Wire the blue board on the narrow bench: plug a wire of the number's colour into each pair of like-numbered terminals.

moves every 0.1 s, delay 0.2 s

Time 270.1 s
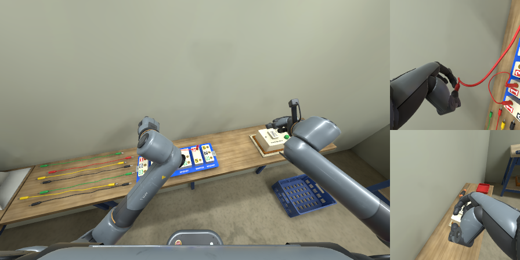C548 R581600351458570558588516545009t517528607i526564609m506544575r487540567e622588236 L448603337431568523486518403000t518465608i525444610m506454562r486456556e430623247 E500548

hold
hold
hold
L507505499
L514510499500499500500
L520514498
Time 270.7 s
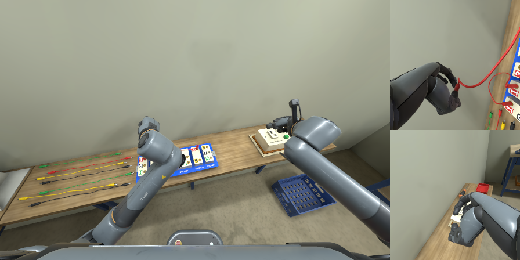C548 R582600351458570558588516545009t517528607i526564609m506544575r487540567e622588236 L448603337431568523486518403000t518465608i525444610m506454562r486456556e431623248 E500548

L524516498500499500500
L525518498500499500500
L525518498500498500500t504485491i499514491m500501501
L525518498
L525518498500499500500t504482489i499516489
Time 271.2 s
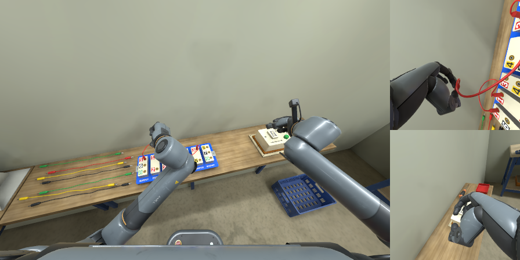C548 R582600351458570558588516545009t517528607i526564609m506544575r487540567e622588236 L459610336430568522487518403000t518465608i525444610m506454562r486456556e435624247 E500548

L523519499500498499500t505480488i499518487r500501500
L522521499500498499500t505478486i498520485
L520523499500497500500t506475483i498522482
L517525500500497500500t506473481i498524480
L515527501500497500500
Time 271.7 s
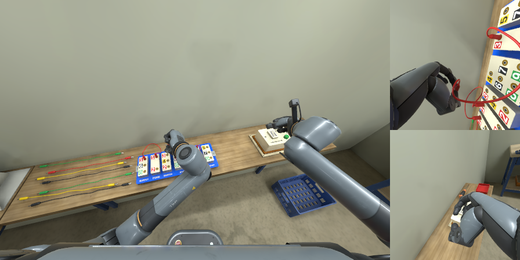C548 R582600351458570558588516545009t517528607i526564609m506544575r487540567e622588236 L472620336430568520491519402000t517465608i525444610m506455563r486457556e442625248 E500548

L514528501500496500500e508500503
L513528501500496499500t506473482i498525479
L511528501500497499500
L506524500
L502519500t507474483i498525480
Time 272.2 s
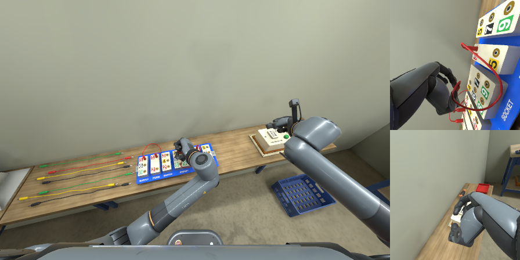C548 R582600351458570558588516545009t517528607i526564609m506544575r487540567e622588236 L480635336428568515498519402000t516464608i525444610m506455563r486457556e448625249 E500548

L500511500500500500500t506477485i498523482
L499504500t506480489i498520486m500499499r500499499
Lt506484492i499516489m500499498
Lt507487493i499514490m500500499
Li499514491
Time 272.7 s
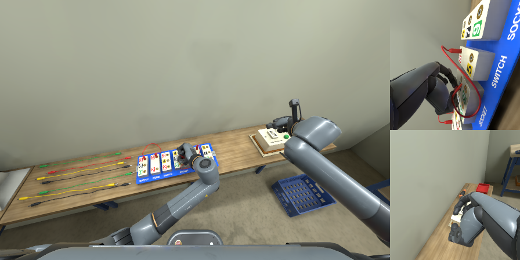C548 R582600351458570558588516545009t517528607i526564609m506544575r487540567e622588236 L482643336428568514499519402000t512463607i525445610m506455563r486457556e449625248 E500548

hold
L500501500
L500502500
L500502500
L500500500t508485493i499515489m500500501r500501501
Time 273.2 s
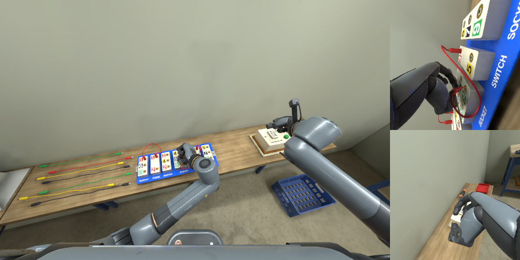C548 R582600351458570558588516545009t517528607i526564609m506544575r487540567e622588236 L482643336428568514499519402000t512462607i525446610m506455562r486456555e449625248 E500548

Lt508484491i499517487
hold
hold
hold
hold
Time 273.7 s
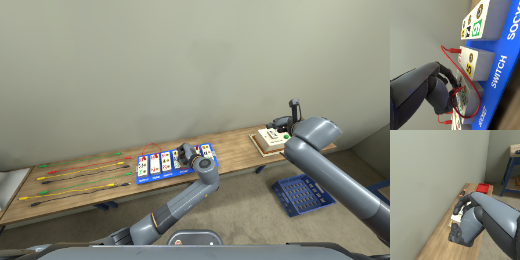C548 R582600351458570558588516545009t517528607i526564609m506544575r487540567e622588236 L482643336428568514499519402000t511462607i525446610m506455563r486457556e449625248 E500548

L500501500t508485493i499516489
L500502500t507488494i499513491
Lt507493496i499508493m500501503r500500502
Lt505502499i500498497m500502507r500501505
Lt504508501i501491499m500499508r500502509
Lt504509501i501491499m500500509r500502508
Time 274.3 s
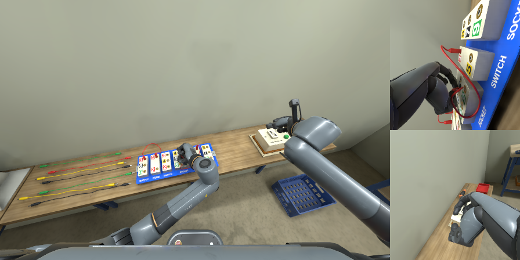C548 R582600351458570558588516545009t517528607i526564609m506544575r487540567e622588236 L482643336428568514499519402000t512462607i525446610m506455564r486457557e449625248 E500548

Lt504509501i501492500
Lt502504500i500495500r500500502
Lt501500500i500499500
hold
hold
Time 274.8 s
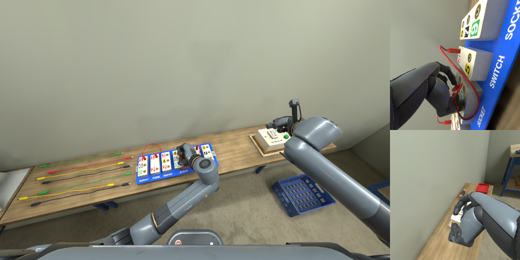C548 R582600351458570558588516545009t517528607i526564609m506544575r487540567e622588236 L482644336428568514499519402010t517472607i526435608m506456575r487460566e449625248 E500548

hold
Li500501501
hold
hold
hold
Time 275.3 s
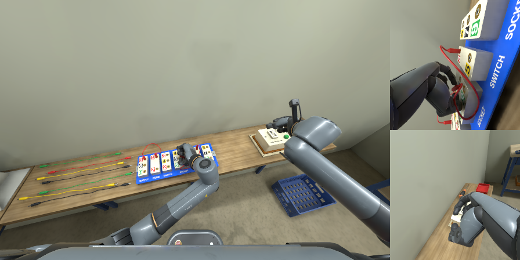C548 R582600351458570558588516545009t517528607i526564609m506544575r487540567e622588236 L482644336428568514499519402008t517471607i526435609m506456575r487460566e449625248 E500548

L501500500500502502500i500501500
L502499500501504503500
L503498500502506505500
L504498500502507507500
L504498500502506506500
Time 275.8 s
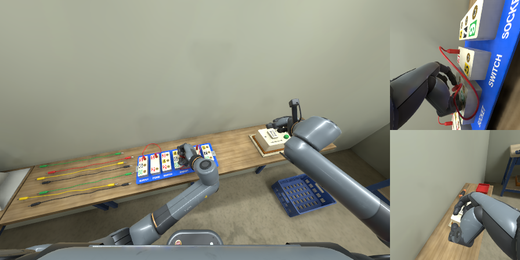C548 R582600351458570558588516545009t517528607i526564609m506544575r487540567e622588236 L482643336427566516496519402008t517471607i525437609m506456575r487460566e448625248 E500548

L503498500501505504500
L502499500
L500500500500501501500
hold
hold
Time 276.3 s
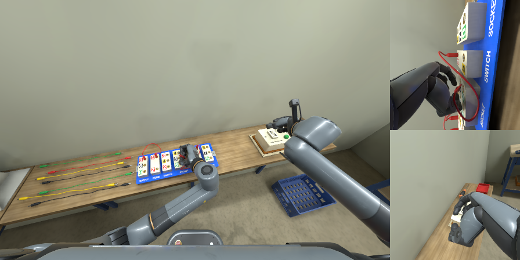C548 R582600351458570558588516545009t517528607i526564609m506544575r487540567e622588236 L484642337423559525485521403007t517471607i525437609m506456575r487460566e445625249 E500548

Lt500496500i500505500
hold
Li500505500
Lt500497500i500505500
Li500505500
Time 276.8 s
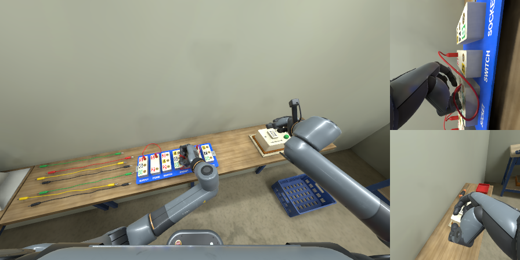C548 R582600351458570558588516545009t517528607i526564609m506544575r487540567e622588236 L484642337423559525485521403003t517469607i525441609m506456575r487460566e445625249 E500548

Lt500497500i500505500
Lt500499500i500501499
Lt501497498i500505497m500500499
Lt501493496i499508495m500500497r500500497
Lt501490495i499510494
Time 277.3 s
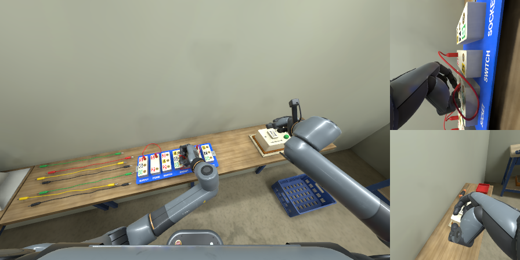C548 R582600351458570558588516545009t517528607i526564609m506544575r487540567e622588236 L484642337423559525485521403000t517466608i525445610m506456575r487460566e445625249 E500548

Li499510494m500500497r500500497
Lm500500497r500500497
Lm500500497r500500497
Lt501492497i499508496m500500497r500500497
Lt501495498i500505497m500500497r500500497
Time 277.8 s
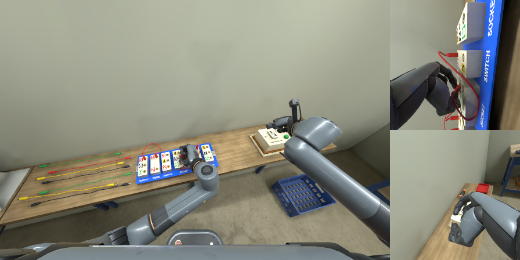C548 R582600351458570558588516545009t517528607i526564609m506544575r487540567e622588236 L484642337423559525485521403000t517467608i525446609m506456571r487460563e445625249 E500548

Lm500500497
Lt501494498i500506497m500500497r500499498
Lt501495498i500504497m500500499r500499499
Lt501498499i500499499m500500503r500500503
Lt501502499i501494499m500500506r500502506
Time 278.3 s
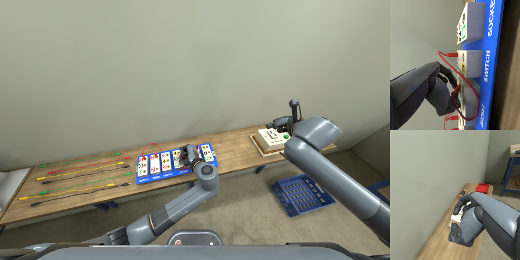C548 R582600351458570558588516545009t517528607i526564609m506544575r487540567e622588236 L484642337423559525485521403000t517467608i525446610m506456566r487459558e445625249 E500548

Lt500503500i501492500m500500506r500502507
Lt500504500m500500506r500500506
Lt500502500r500499503
hold
hold
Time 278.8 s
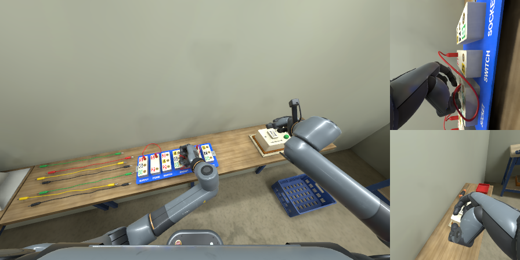C548 R582600351458570558588516545009t517528607i526564609m506544575r487540567e622588236 L484642337423559525485521403005t517469608i525439609m506456573r487461565e445625249 E500548

hold
L498501501
Lt500494500i500506499
hold
hold
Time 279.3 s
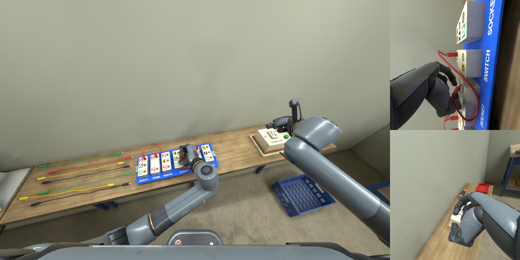C548 R582600351458570558588516545009t517528607i526564609m506544575r487540567e622588236 L483643337423559525485521403006t517470607i525438609m506456575r487460567e445625249 E500548

Lt500497500i500505500
Lt501500499i500502499m500500499
Lt501496497i500505497m500500497r500500497
Lt501493497i499507496
Lm500500497r500500497
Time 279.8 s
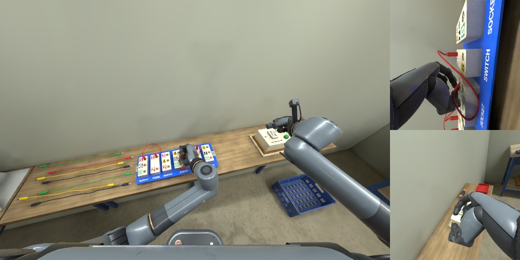C548 R582600351458570558588516545009t517528607i526564609m506544575r487540567e622588236 L483643337423559525485521403000t517465608i525444609m506456574r487460567e445625249 E500548

Lt501495498i500506497m500500497r500500497
Lt501496498i500505497m500500497r500500497
Lm500500497r500500497
Lm500500497r500500497
Li500505498m500500497
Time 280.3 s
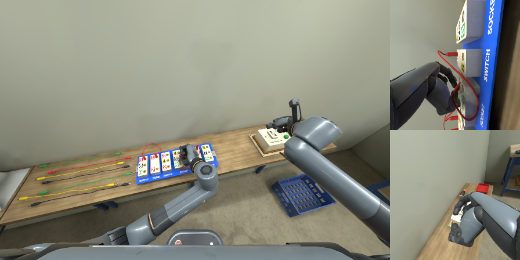C548 R582600351458570558588516545009t517528607i526564609m506544575r487540567e622588236 L483643337423559525485521403000t517465608i525444609m506456569r487460561e445625249 E500548

hold
Lm500499498r500499499
L500498500t501492497i499508496
L499493500t502488494i499511493r500498499
L500487500t502487494i499512492m500500499
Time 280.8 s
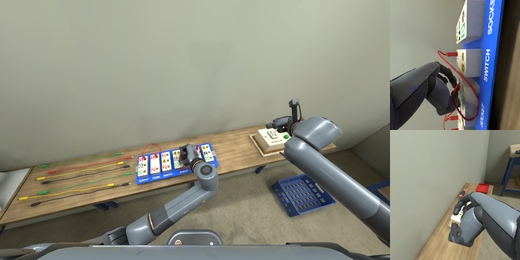C548 R582600351458570558588516545009t517528607i526564609m506544575r487540567e622588236 L483643337423559525485521403000t517465608i525444609m506456565r487459558e445625249 E500548

L500481500r500499499
L500480500i499513492m500500499
L500484500t502487493r500500499
L500490500
hold
